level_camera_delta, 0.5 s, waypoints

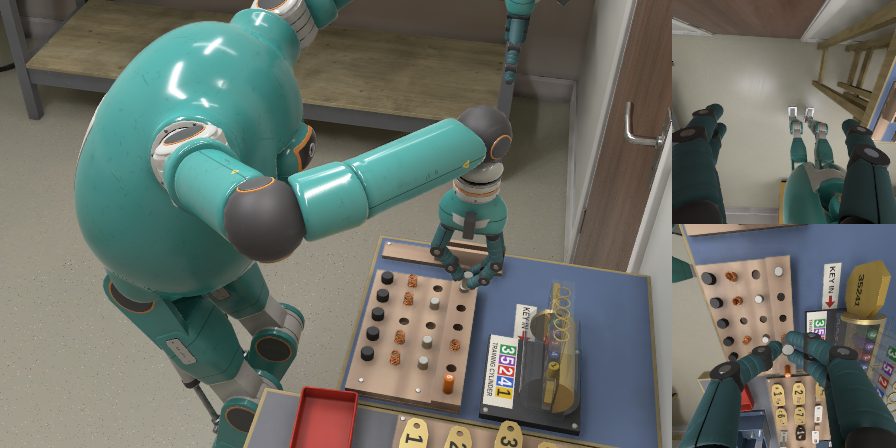R 186 850 893, 1 100 -1, 97 -1 -25, 3, tips 0 -10 145, 12 10 146, -12 11 146. L 315 771 1367, 0 100 0, -22 0 -98, 126, tips 0 75 145, 12 -74 147, -12 -74 147. Base. Camera 974, 0 65 76, 100 0 0

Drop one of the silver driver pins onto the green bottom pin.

R595447468499500498497t500506497i500496498m500495498 L500500500 B500500500
